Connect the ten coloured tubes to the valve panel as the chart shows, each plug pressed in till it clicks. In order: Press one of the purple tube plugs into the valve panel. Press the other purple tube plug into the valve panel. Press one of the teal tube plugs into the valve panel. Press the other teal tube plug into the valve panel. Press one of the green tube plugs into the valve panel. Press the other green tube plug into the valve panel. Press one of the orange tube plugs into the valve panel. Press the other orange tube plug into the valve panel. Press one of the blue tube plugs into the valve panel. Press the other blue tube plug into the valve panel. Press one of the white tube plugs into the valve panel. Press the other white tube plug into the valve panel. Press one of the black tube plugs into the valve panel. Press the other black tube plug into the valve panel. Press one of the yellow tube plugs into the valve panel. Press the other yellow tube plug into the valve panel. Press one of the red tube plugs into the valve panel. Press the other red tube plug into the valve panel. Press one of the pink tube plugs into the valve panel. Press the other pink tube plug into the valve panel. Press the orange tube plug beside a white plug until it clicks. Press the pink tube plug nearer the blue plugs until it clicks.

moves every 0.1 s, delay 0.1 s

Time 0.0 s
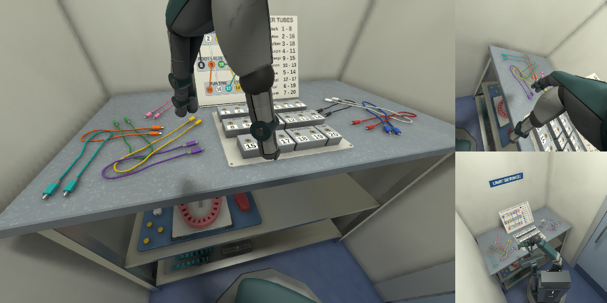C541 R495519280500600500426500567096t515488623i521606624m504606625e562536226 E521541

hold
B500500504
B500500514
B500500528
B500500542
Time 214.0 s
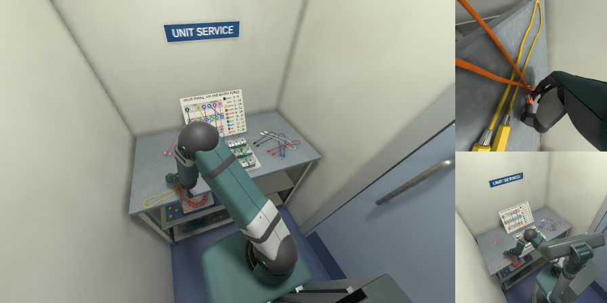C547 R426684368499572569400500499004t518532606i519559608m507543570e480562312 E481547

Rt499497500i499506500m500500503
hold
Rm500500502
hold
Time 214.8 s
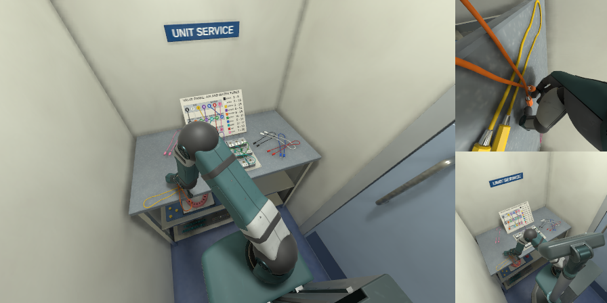C547 R426684368499572569400500499013t517527606i518567607m506543574e480562312 E481547

R500476500
R500471499
R500476500
R500486501
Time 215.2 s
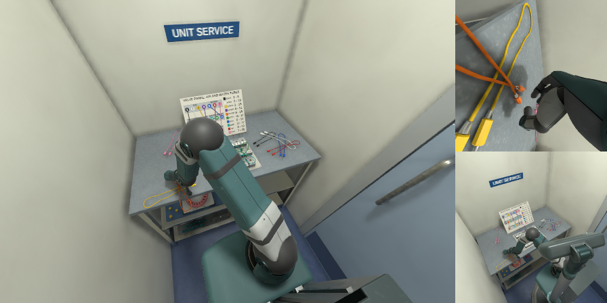C547 R425676368499572569400500499013t517527606i518567607m506543574e484557309 E481547

hold
hold
R500500500
R500500498501500500500
R503501491502498500500
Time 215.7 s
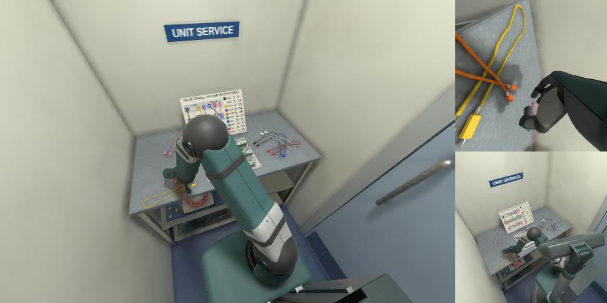C547 R426673368499572569400500499013t517527606i518567607m506543574e486554307 E481547

R507502482503497500500t500501500
R510503472503495500500
R511503467504494500500
R510503471504495501500
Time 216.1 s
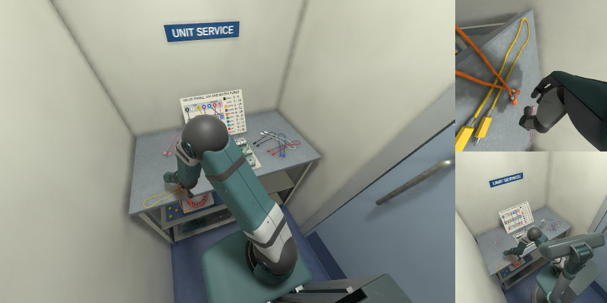C547 R428673361496570571400500495012t517528606i518567607m506543574e486553305 E481547

R507503480503496501500
R503502489501498500500
R501501496
hold
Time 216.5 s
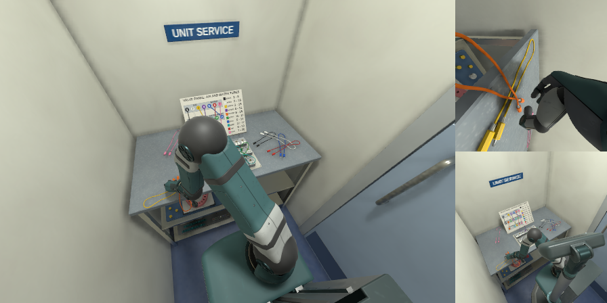C547 R431674352491567574401500489012t517528606i518567607m506543574e485552303 E481547

hold
R497500510494505500500t500499500
R494501521488510500500
R491502529483514500500
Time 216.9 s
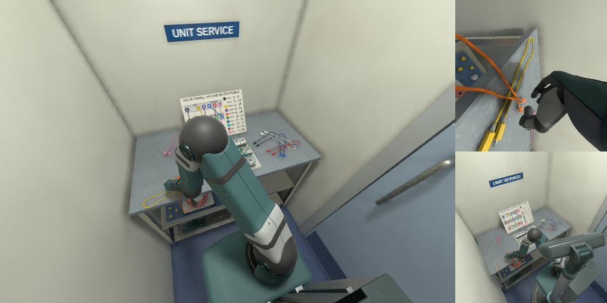C547 R430675355495571570400499493012t517528606i518567607m506543574e485552303 E481547

R491505531482515500500
R493511523487511500500
R496517513493506500500
R499519505497503500500
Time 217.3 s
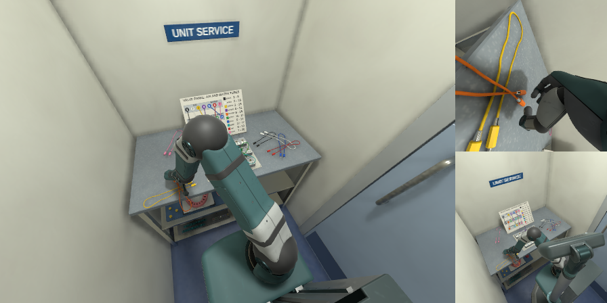C547 R427679364506584554401500511013t517527606i518567607m506543574e485555307 E481547

R500516501t500505500i500496500
R500510500
hold
Ri500497502
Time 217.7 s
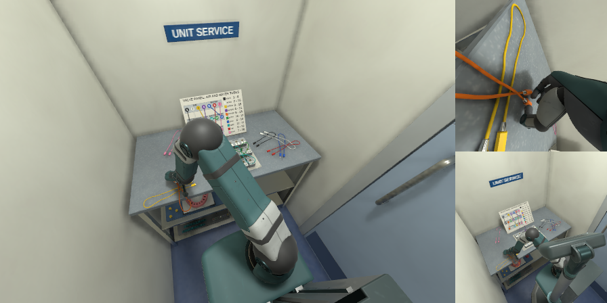C547 R426683366506585553401499513008t517531606i518564606m507543574e482559310 E481547

Ri500497502
Rt500501500i500497502
Rt500502500i500496501
Rt500503500
